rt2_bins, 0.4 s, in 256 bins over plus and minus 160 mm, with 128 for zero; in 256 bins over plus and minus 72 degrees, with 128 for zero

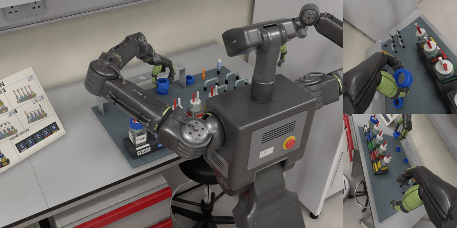R 310 -300 283, 1 0 -100, 69 72 1, 52, tips 15 13 125, 24 80 125, 6 80 126, -10 40 65, -21 39 59. L 508 61 201, 0 1 -100, -13 99 1, 48, tips 15 -12 125, 24 -74 126, 6 -75 125, -10 -40 62, -21 -40 56. Base. Camera -669 663 1038, 70 -38 -60, -49 -87 -2

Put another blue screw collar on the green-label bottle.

0 127 129 128 128 128 128 116 128 128 128 128 128 128 128 128 128 128 128 128 128 128 128 99 129 140 129 128 188 169 128 128 128 128 128 128 128 128 128 128 128 125 128 128 126 128 128 128
